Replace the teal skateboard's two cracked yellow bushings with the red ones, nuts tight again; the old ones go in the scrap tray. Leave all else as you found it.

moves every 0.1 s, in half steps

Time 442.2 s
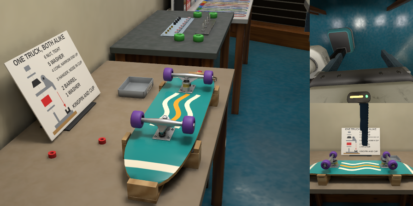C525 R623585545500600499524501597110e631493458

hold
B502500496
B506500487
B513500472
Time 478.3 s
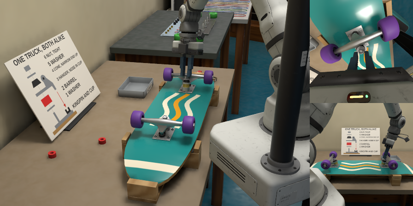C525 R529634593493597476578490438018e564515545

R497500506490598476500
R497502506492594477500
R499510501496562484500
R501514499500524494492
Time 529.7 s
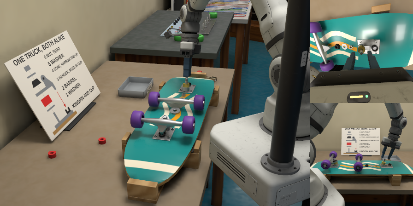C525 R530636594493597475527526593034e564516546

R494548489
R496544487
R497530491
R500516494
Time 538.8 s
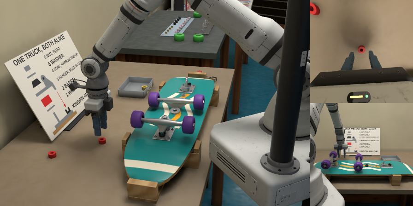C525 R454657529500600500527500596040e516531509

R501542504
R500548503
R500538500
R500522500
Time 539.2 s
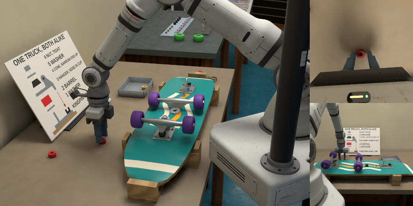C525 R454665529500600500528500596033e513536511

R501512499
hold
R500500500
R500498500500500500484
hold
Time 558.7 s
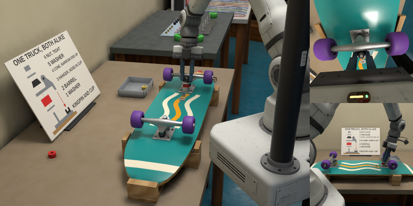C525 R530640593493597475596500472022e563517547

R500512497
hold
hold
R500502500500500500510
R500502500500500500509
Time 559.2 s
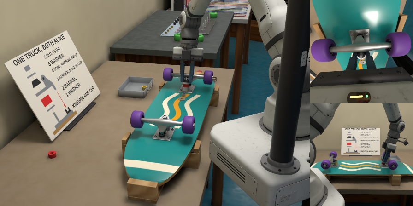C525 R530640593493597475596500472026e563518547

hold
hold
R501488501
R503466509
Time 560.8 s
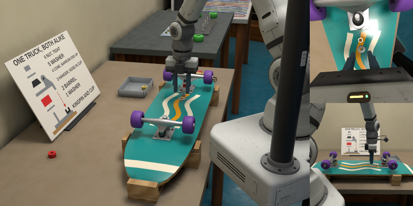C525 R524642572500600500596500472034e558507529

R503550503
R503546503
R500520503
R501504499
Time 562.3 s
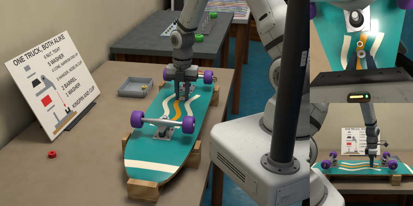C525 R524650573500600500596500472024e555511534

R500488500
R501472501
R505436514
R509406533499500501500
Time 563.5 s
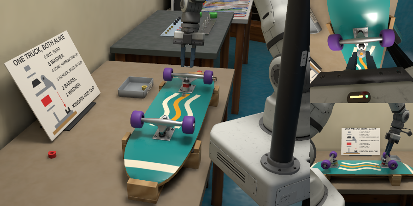C525 R531626596492597475596501472024e567513543

R501502501
hold
hold
hold
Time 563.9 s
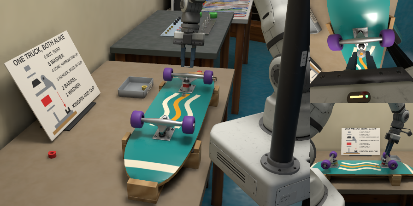C525 R531626596492597475596501472024e567513543

hold
hold
R499530493
R496556487
R496556487
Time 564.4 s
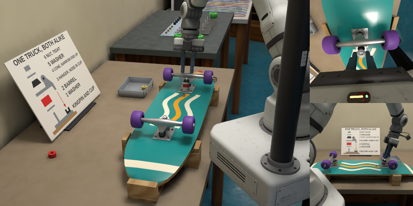C525 R530633594492597475596500472024e565514545

R496532493
R499520493
R499516496
R499512499
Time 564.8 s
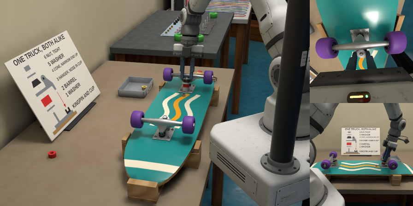C525 R530638593492597475596500472024e564516546

hold
hold
R500500500500500500510
R500500500500500500507
hold
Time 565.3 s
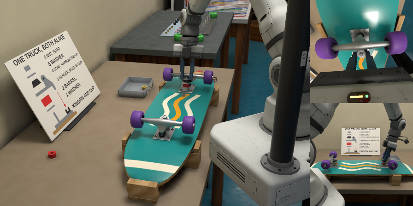C525 R530638593492597475596500472024e564516547

hold
R500498500
R501480504
R504464507501494499492
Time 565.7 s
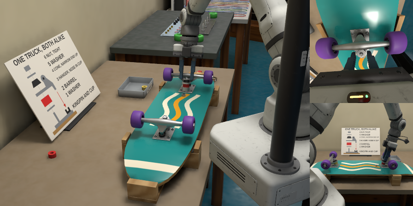C525 R530637593492597475596500472031e564516546

R501460496507472502500
R497468477514446503500
R493484465518428504500
R493498459520422503500
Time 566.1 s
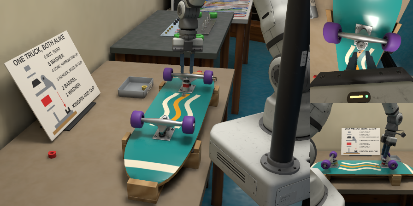C525 R530631591497598480600503497023e564511539

R493514459520420503500
R491526459521420505500
R491544462520426506500
R491552467517438503500
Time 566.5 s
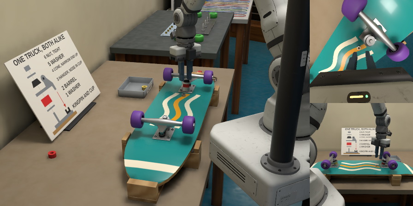C525 R528634583501600494586503551023e562507532

R495538480510462502500
hold
hold
R501498501500500500500
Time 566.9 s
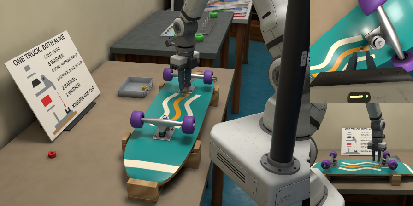C525 R527640580500600500572500570023e560508532

R500500500
R500510500
R503528500
R501540501
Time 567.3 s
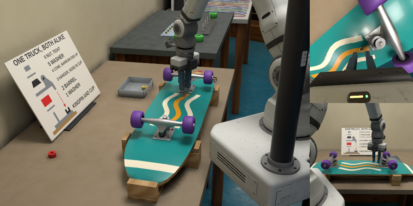C525 R527643580500600500572500570023e559509534

R501540501
R500528500
R501516499
R500506500
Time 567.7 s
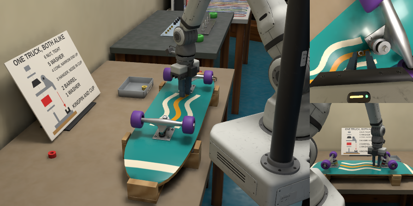C525 R527649580500600500572500570023e557512537

R500502500
hold
R500500500500498500485
hold
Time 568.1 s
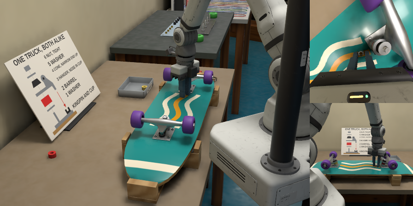C525 R527649580500600500571500570015e557512537

R500500500500500500500
hold
hold
hold
R501476499
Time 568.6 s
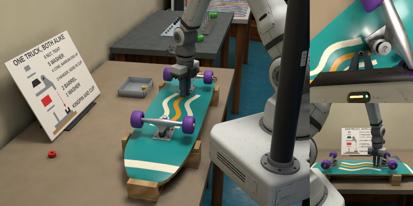C525 R527649580500600500571500570013e557513537

R501452501
R504428510494500503500
R507422524487500504500
R511418543480500505500
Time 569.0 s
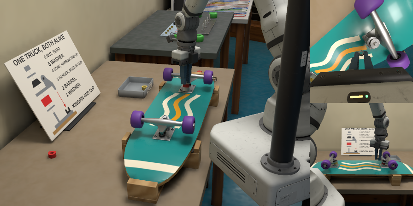C525 R528637582499600496571504570013e562508533

R515426553476500507500
R516458560473500507500
R518494558473500507500
R511512540480500505500
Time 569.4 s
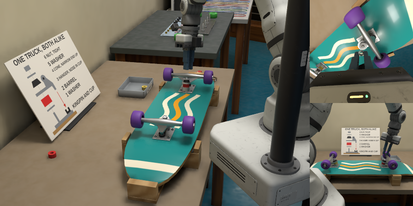C525 R532628595494597476571521567013e566511541

hold
hold
hold
hold
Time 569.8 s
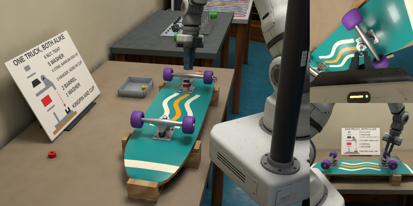C525 R532629595493597475571523567013e566513544

hold
hold
hold
hold
R497522494
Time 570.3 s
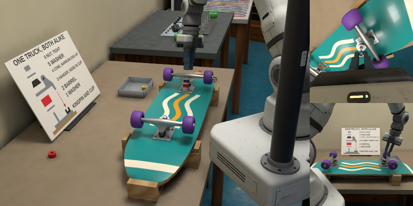C525 R532629595493597475571523567013e566513544

R497540489
R497540489
R499522493
R499510496
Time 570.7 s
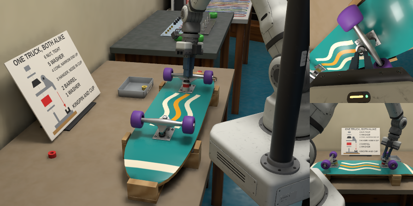C525 R531635594493597475571523567013e565515546

R499506499
hold
hold
R499502499497546489500
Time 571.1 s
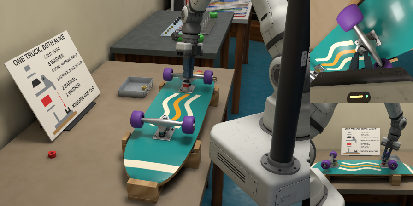C525 R531636593493597475572522566013e565515546

R496502499493592476500
R494502497492616472500
R494502500492616472500
R494502500490616473500
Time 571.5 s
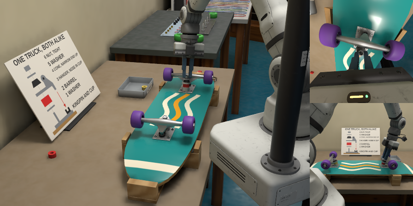C525 R530636593493597475600505494013e564515545

R494502500489616472500
R494502503490618470500
R494504503490618470500
R496504504492618472500
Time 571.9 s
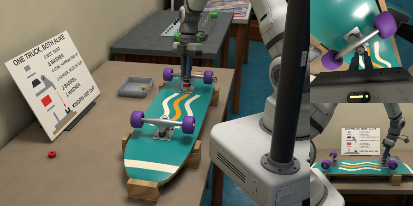C525 R529636593494597475563484424013e563516546

R499504504492610474500
R500500503495572483500
R500498503
hold
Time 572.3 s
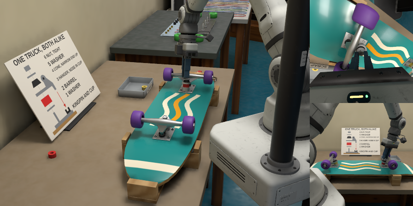C525 R529636594493597475526477406013e563516546

R500496500501502501500
hold
hold
R500500500500500500500
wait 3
R500500500500500500510
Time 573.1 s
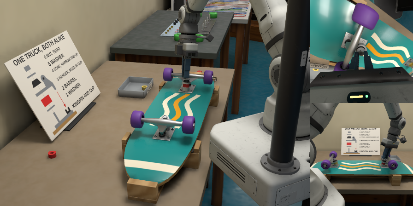C525 R529636594493597475525478406013e563516546

R500498500500500500505
hold
R500496500
hold
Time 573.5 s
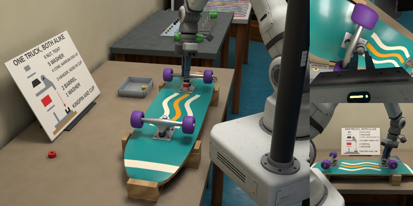C525 R529635594493597475525477406018e563516546

hold
R500500500500498500500
R500494500501474507500
R500488500504444516500
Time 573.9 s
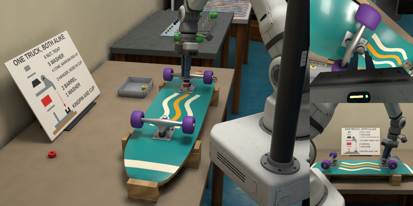C525 R529635594493596475536479409018e564516546

R501488499507420521500
R503494494508408523500
R504498493510402524500
R506498494508400526500
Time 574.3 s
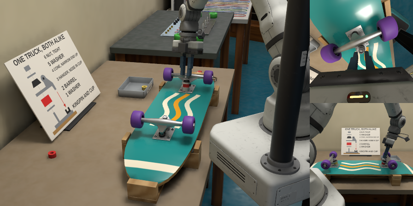C525 R529634593493597475581491442018e564515545

R507498499507400524500
R506500500507400524500
R506502500508400526500
R507500499508402526500
